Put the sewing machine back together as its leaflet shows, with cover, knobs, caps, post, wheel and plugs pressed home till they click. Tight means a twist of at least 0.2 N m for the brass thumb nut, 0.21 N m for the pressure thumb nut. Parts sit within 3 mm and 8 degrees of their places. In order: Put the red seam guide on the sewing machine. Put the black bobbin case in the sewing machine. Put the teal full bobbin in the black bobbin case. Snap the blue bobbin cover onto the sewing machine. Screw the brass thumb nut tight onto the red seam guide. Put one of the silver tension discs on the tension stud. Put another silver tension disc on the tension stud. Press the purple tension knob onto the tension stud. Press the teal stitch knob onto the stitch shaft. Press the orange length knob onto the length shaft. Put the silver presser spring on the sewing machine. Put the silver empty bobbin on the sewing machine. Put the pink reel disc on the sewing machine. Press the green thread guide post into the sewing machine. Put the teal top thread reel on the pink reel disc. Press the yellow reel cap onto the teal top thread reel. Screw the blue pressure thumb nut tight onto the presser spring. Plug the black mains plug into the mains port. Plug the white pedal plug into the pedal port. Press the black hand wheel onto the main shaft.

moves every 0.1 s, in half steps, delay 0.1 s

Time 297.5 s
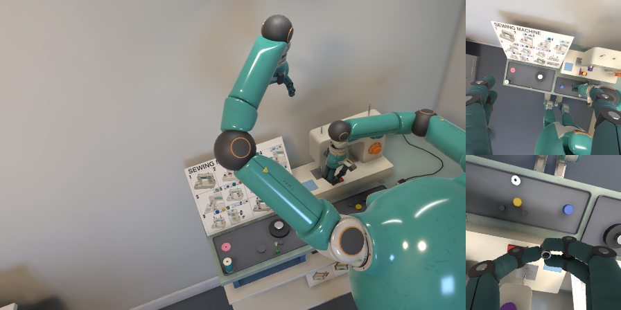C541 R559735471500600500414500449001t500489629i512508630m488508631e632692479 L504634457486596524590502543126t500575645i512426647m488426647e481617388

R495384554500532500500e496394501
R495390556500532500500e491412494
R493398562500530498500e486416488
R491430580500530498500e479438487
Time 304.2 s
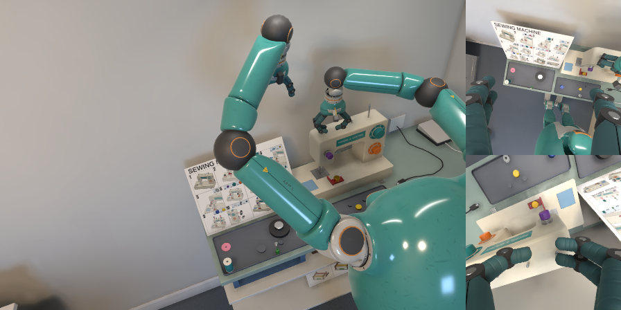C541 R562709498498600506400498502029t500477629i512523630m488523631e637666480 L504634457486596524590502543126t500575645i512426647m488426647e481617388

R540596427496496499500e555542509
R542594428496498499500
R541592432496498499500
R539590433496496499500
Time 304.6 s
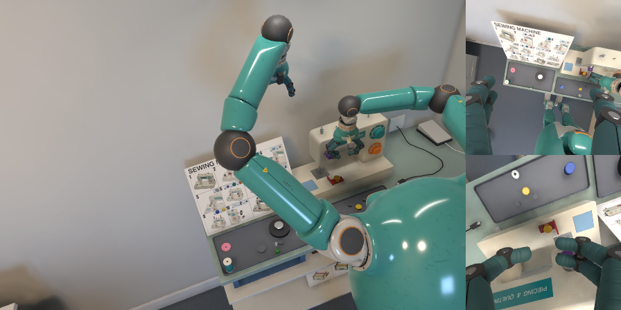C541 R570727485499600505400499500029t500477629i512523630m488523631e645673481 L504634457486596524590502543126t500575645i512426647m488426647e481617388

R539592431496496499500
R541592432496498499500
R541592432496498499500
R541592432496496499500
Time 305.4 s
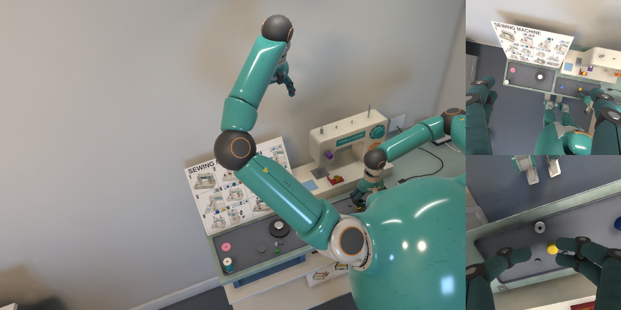C541 R587766456500600500400500496029t500477629i512523630m488523631e657696478 L504634457486596524590502543126t500575645i512426647m488426647e481617388

R503508495
hold
hold
hold
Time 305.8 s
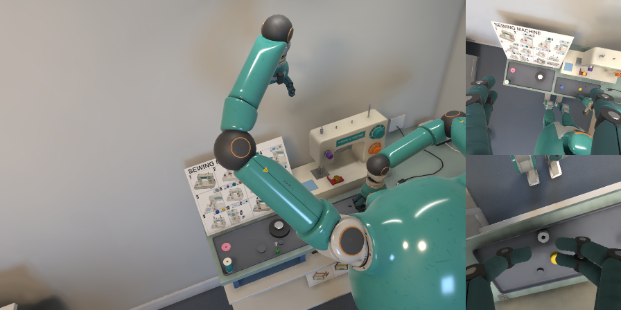C541 R588768454500600500400500496029t500477629i512523630m488523631e658697478 L504634457486596524590502543126t500575645i512426647m488426647e481617388

hold
R500514502
R500530502
R500542502
R501546502500498500500
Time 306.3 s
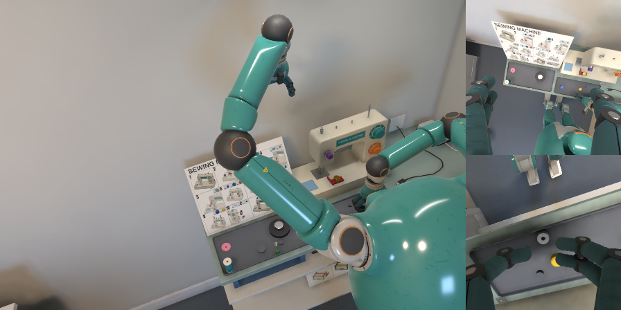C541 R588772455500600500400500496029t500477629i512523630m488523631e657699477 L504634457486596524590502543126t500575645i512426647m488426647e481617388

R500538500
R500524500t500505500i500496500m500496500
R500512500t500506500i500495500m500495500
Ri500495500m500495500
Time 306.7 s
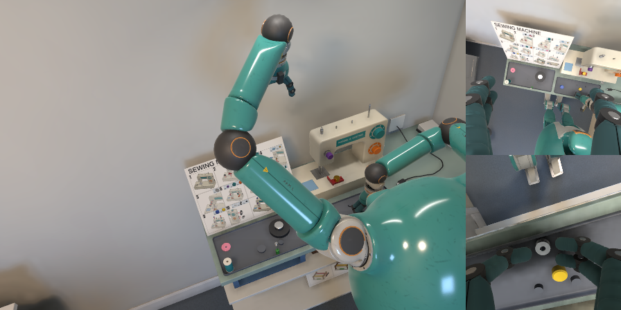C541 R588780455500600500400500495024t500479629i512521630m488521631e657704476 L504634457486596524590502543126t500575645i512426647m488426647e481617388

Ri500495500m500495500
Rt500502500i500495500m500495500
Ri500495500m500495500
Rt500503500i500495500m500495500
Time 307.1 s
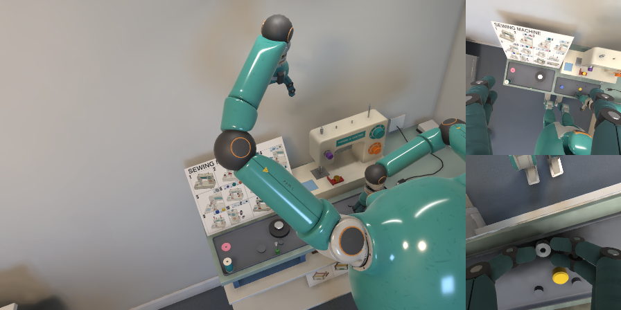C541 R588780455500600500400500495016t500483629i512516630m488516631e657704476 L504634457486596524590502543126t500575645i512426647m488426647e481617388

Rt500503500i500495500m500495500
Rt500501500i500495500m500498500
Rt500501499i500499499m500499499
Rt500503498i500498498m500498498
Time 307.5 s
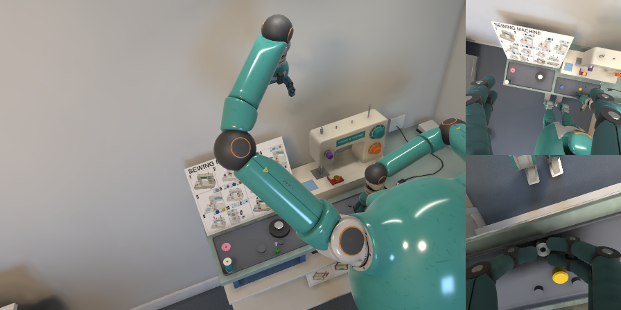C541 R588780455500600500400500495011t500484630i512512631m488512631e657704476 L504634457486596524590502543126t500575645i512426647m488426647e481617388

Ri500499498
Rt500504498i500497499m500497499
Ri500497499
hold
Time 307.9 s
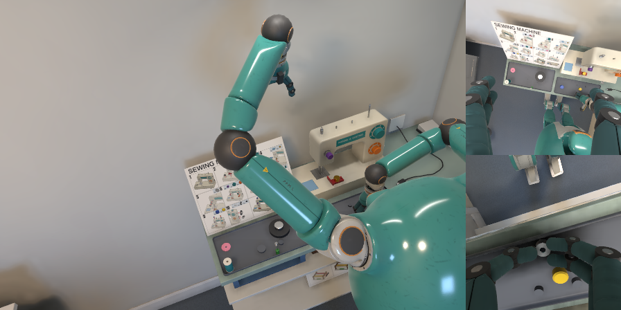C541 R588780455500600500400500495011t500484630i512512631m488512631e657704476 L504634457486596524590502543126t500575645i512426647m488426647e481617388

hold
R500494500m500496498
R500482502t500505497i500496498
R499460512500496500500
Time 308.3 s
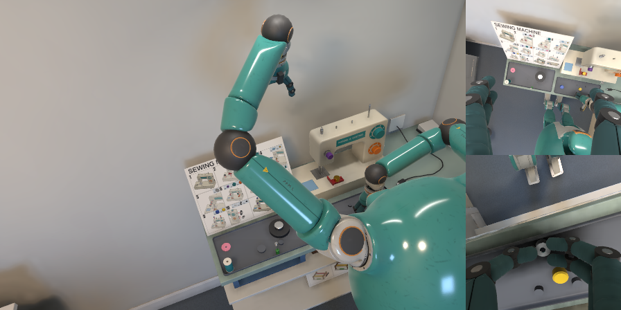C541 R588779455500600500400500495011t500484630i512512631m488512631e657703476 L504634457486596524590502543126t500575645i512426647m488426647e481617388

R498438524498492500500
R497416540500488500500
R496402550500484500500
R495396554500482500500
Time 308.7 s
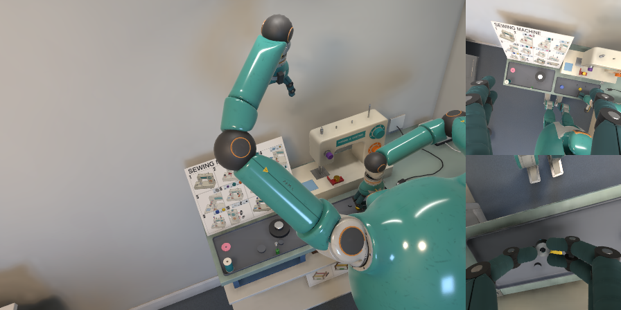C541 R588767460500600500401500490011t500484630i512512631m488512631e659695478 L504634457486596524590502543126t500575645i512426647m488426647e481617388

R495396556498482500500
R497396557499482498500e505430503
R497394557500482498500e502432500
R495396556500482500500e500440500
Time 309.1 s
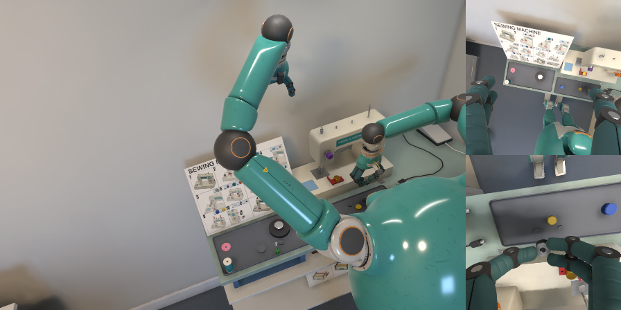C541 R587741473500600500403500474011t500484630i512512631m488512631e661676479 L504634457486596524590502543126t500575645i512426647m488426647e481617388

R495398556500482500500
R495398556500482500500
R494396558500482500500
R494416567500482498500
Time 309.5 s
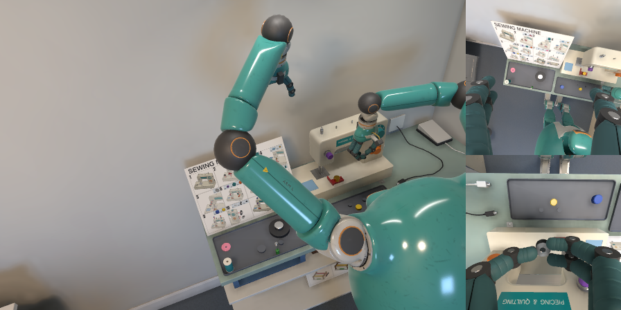C541 R586721484500600500407500463011t500484630i512512631m488512631e660668479 L504634457486596524590502543126t500575645i512426647m488426647e481617388

R494440579500482498500
R493470599500482500500
R491490613502482500500
R493500616502482499500e444498503
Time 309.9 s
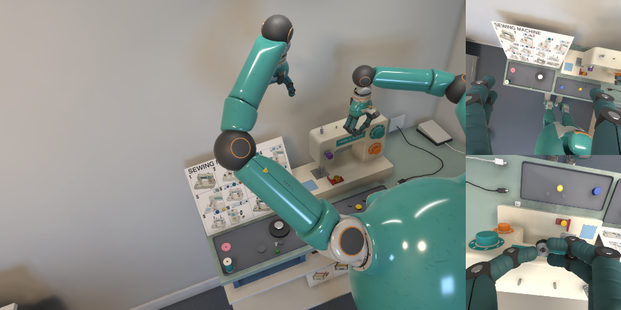C541 R585707501500600499413499451011t500484630i512512631m488512631e654663479 L504634457486596524590502543126t500575645i512426647m488426647e481617388

R492502609502484499500e436496501
R493502583502488500500e445498499
R496506552502492500500
R497500530
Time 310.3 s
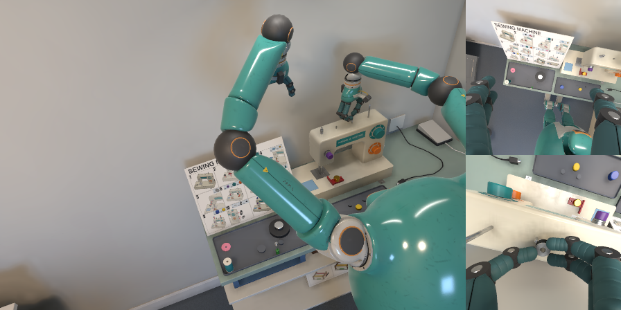C541 R583707524500600498420499440011t500484630i512512631m488512631e639663480 L504634457486596524590502543126t500575645i512426647m488426647e481617388

R499502514502498499500
hold
hold
hold
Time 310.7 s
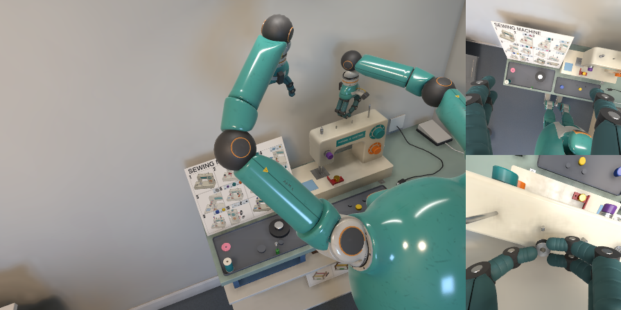C541 R582707527500600500421500439011t500484630i512512631m488512631e637663480 L504634457486596524590502543126t500575645i512426647m488426647e481617388

hold
R502500499
R503502497
R505502495
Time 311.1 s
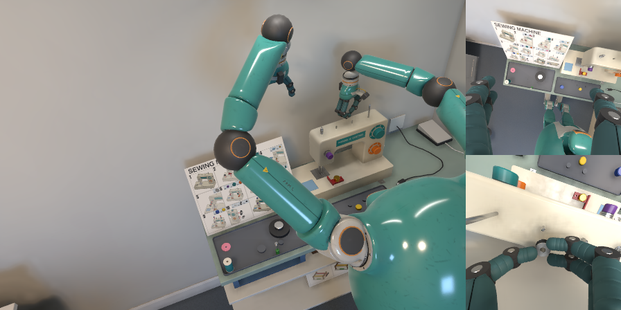C541 R583707527501600500420500439011t500484630i512512631m488512631e638663480 L504634457486596524590502543126t500575645i512426647m488426647e481617388

R506504493
R506504491
R504504491
R506502491498500500500
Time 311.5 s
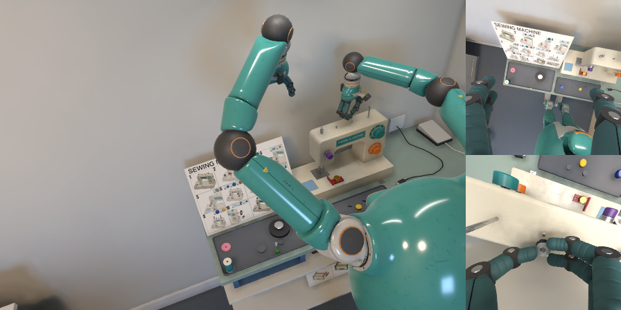C541 R584708525501600500420500439011t500484630i512512631m488512631e640664480 L504634457486596524590502543126t500575645i512426647m488426647e481617388

R506502491
R504502493
R504504493
R504506493
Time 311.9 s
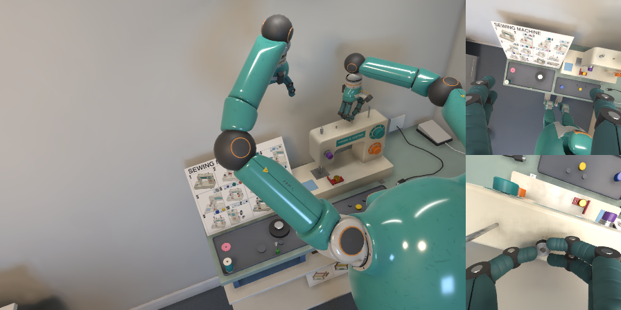C541 R585708524501600499421500439011t500484630i512512631m488512631e643664480 L504634457486596524590502543126t500575645i512426647m488426647e481617388

R503508497
R500510500
R500512500
R500512500
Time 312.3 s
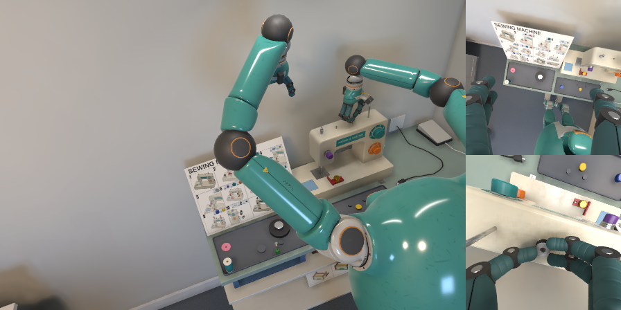C541 R585711523501600499421500439011t500484630i512512631m488512631e644665480 L504634457486596524590502543126t500575645i512426647m488426647e481617388

R500510500
R500510500
R500510500
hold
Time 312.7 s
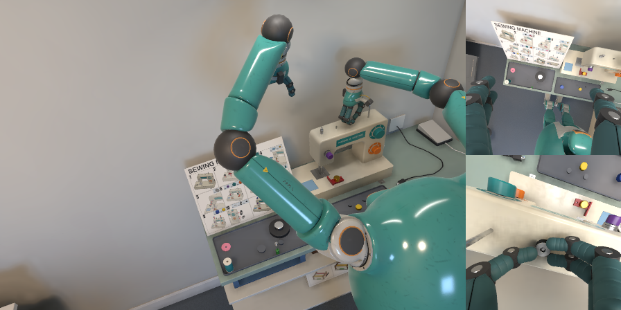C541 R586712523501600499421500439011t500484630i512512631m488512631e644666480 L504634457486596524590502543126t500575645i512426647m488426647e481617388

R500502500
hold
hold
Rt500503499i500498499m500498500
Rt500499500i500499500m500499500
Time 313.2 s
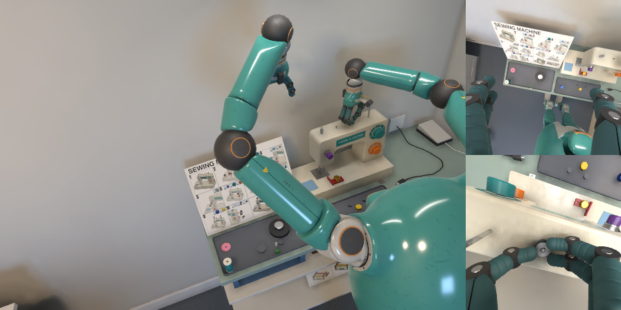C541 R585713523501600499421500439011t500484630i512512631m488512631e645666480 L504634457486596524590502543126t500575645i512426647m488426647e481617388

Rt500498500i500502500m500502500
Rt500497500i500503500m500503500
Rt500495500i500507500m500507500
Rt500495500i500508500m500508500
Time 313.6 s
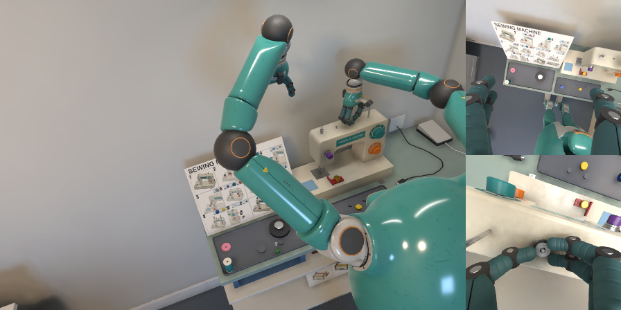C541 R585713523501600499421500439014t500482630i512513631m488513631e645667480 L504634457486596524590502543126t500575645i512426647m488426647e481617388

Rt500497500
hold
hold
hold
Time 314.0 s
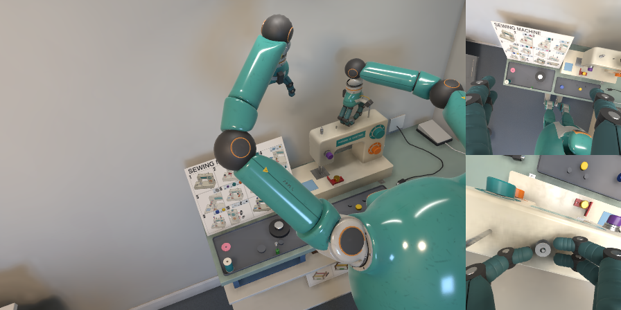C541 R586713523501600499421500439026t500478630i512521631m488521631e645667480 L504634457486596524590502543126t500575645i512426647m488426647e481617388

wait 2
R500488500
R498474500t500497500i500503500m500503500
R494462490500502500500t500489501i500511500m500511500
R486458474500508500500t500490501
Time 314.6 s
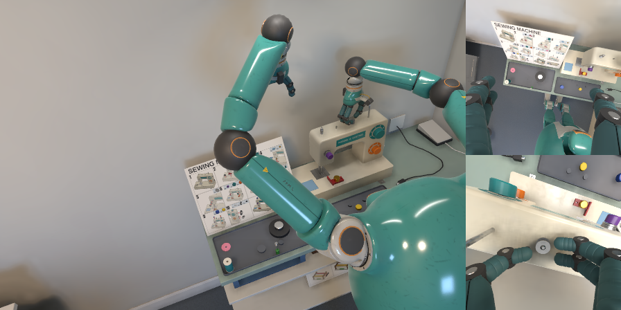C541 R585710523501600499421500439027t500477630i512521631m488522631e644665480 L504634457486596524590502543126t500575645i512426647m488426647e481617388

R473468442500516500500m500507499
R459486414500524500500t500498499i500503499e507486498
R449496395502530500500e503486497
R445502388501532502500
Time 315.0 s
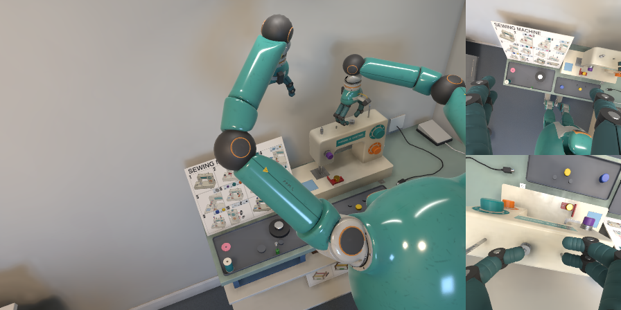C541 R578704508501600500413500451047t500467630i512531631m488531630e645661479 L504634457486596524590502543126t500575645i512426647m488426647e481617388

R448520393500532502500
R453546402498532501500
R457570414500532502500
R461586423500532502500
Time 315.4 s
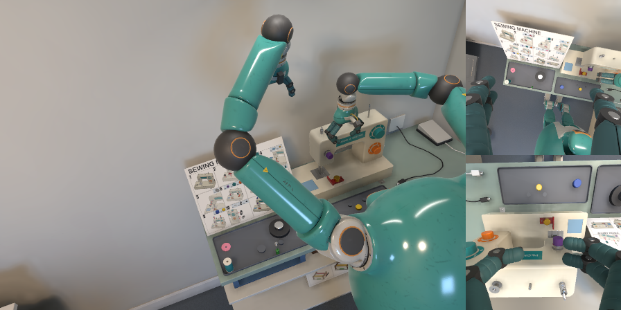C541 R569709488500600500405500470047t500467630i512532630m488531630e642662480 L504634457486596524590502543126t500575645i512426647m488426647e481617388

R464592426500532502500e468538503
R466590426500532502500e465538500
R464590426500532500500e457542498
R466588428500530500500
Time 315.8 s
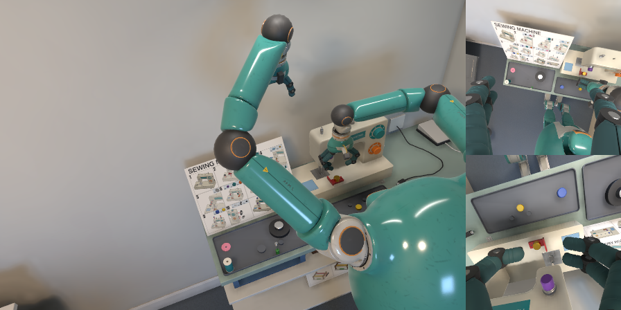C541 R560730470499600501400499497047t500467630i512532630m488531630e632673480 L504634457486596524590502543126t500575645i512426647m488426647e481617388

R472570444500524502500
R482546463500516502500
R492522482500508502500
R498508493
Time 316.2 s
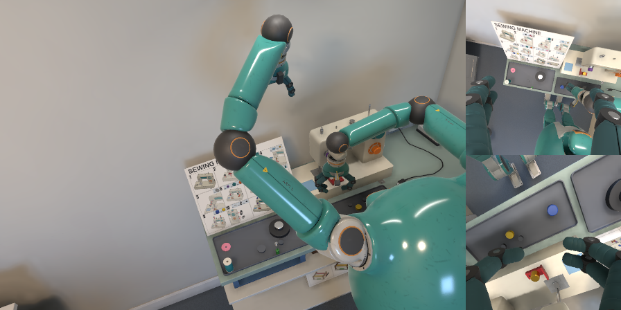C541 R554744459499600501401499512047t500467630i512532630m488531630e626680479 L504634457486596524590502543126t500575645i512426647m488426647e481617388

hold
hold
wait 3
R500500502
hold
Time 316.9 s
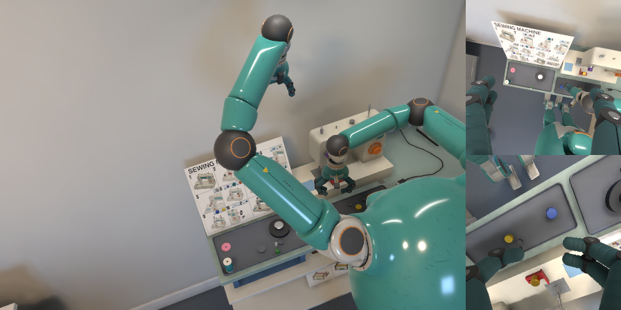C541 R554744459499600501401499512047t500467630i512532630m488531630e626680479 L504634457486596524590502543126t500575645i512426647m488426647e481617388

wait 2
B500501500
B501504500
B502509500
B502515500
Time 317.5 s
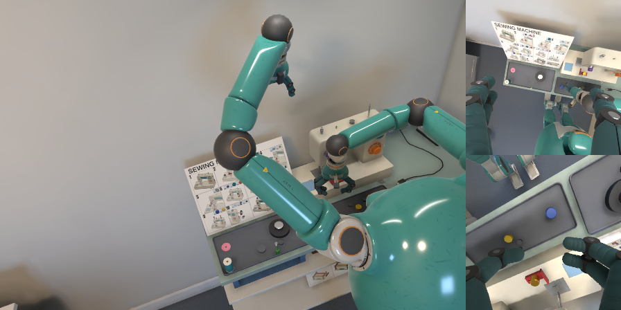C541 R553744459499600501401498512047t500467630i512532630m488531630e624680479 L503634457486596524590502543126t500575645i512426647m488426647e479617388

B503519500
B504523500
B505527500
B505530500
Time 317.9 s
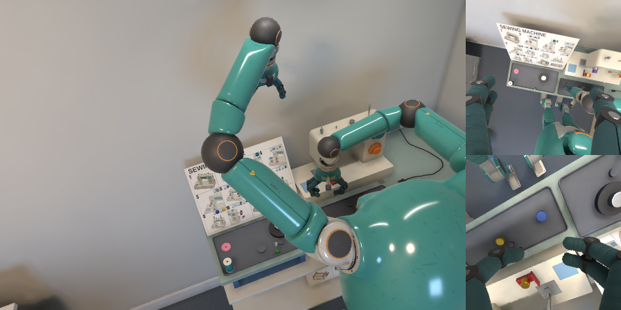C541 R544744458499600501401498512047t500467630i512532630m488531630e615680477 L494634455486596524590502543126t500575645i512426647m488426647e469617386

B506532500
B506534500
B507536500
B507537500
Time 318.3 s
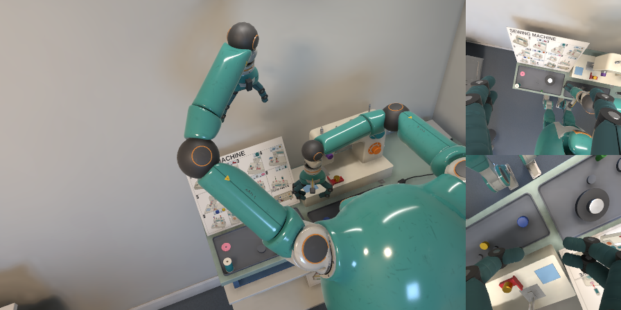C541 R530744456499600501401499512047t500467630i512532630m488531630e600680476 L479634454486596524590502543126t500575645i512426647m488426647e454617384

B507537500
R500500500 B506537500
B506536500
B506534499
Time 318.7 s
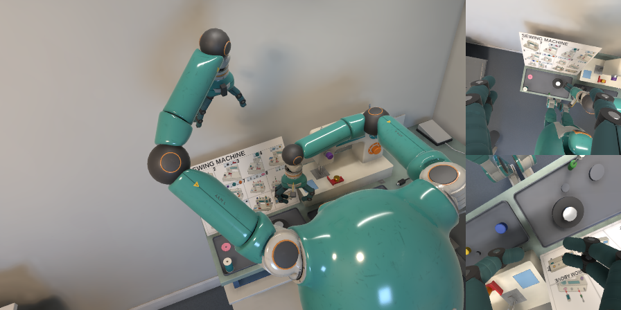C541 R515744454499600501401499512047t500467630i512532630m488531630e587680474 L465634452486596524590502543126t500575645i512426647m488426647e442617383

B506532499
B505529500
B504526500
B504522500
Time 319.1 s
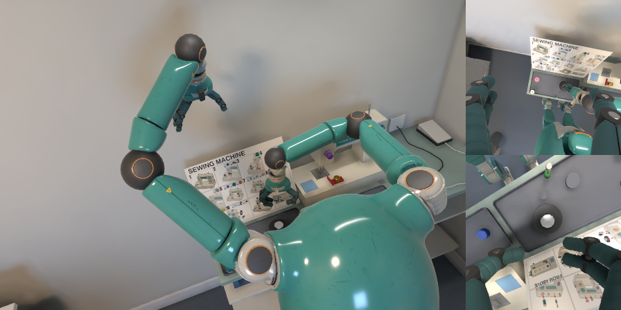C541 R501744452499600501401499513047t500467630i512532630m488531630e573680472 L451634450486596524590502543126t500575645i512426647m488426647e428617381

B503517500
B502513500
B502508500
hold
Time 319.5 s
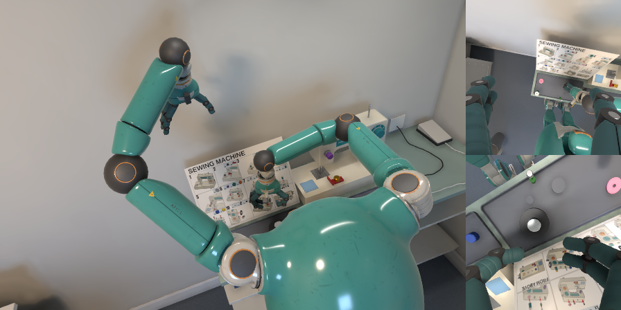C541 R493744451499600501401499513047t500467630i512532630m488531630e564680471 L442634449486596524590502543126t500575645i512426647m488426647e419617380

hold
hold
hold
hold
